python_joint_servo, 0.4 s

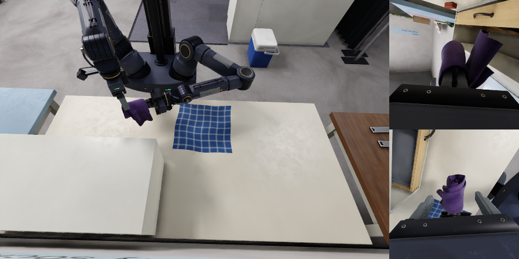R joints -42 33 -22 72 -7 85 87, 484 -61 273, 0 -1 -100, -90 -44 1, 90. L joints 51 77 76 120 -94 0 -174, 468 -30 199, 37 -93 0, 92 37 -9, 6. Torso joints 465. Base. Camera 956 224 824, -52 1 -85, -2 100 2
right.servo_j([-0.730, 0.577, -0.383, 1.249, -0.123, 1.490, 1.527])
right.gripper.move(0.090)
left.servo_j([0.888, 1.346, 1.328, 2.097, -1.649, 0.001, -3.029])
left.gripper.move(0.006)
torso.move(0.465)
base.move(0.000, 0.000, 0.000)

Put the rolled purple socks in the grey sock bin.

right.servo_j([-0.731, 0.578, -0.383, 1.249, -0.123, 1.490, 1.528])
left.servo_j([0.890, 1.344, 1.327, 2.098, -1.650, -0.001, -3.030])
left.gripper.move(0.001)
base.move(0.001, -0.107, -0.001)
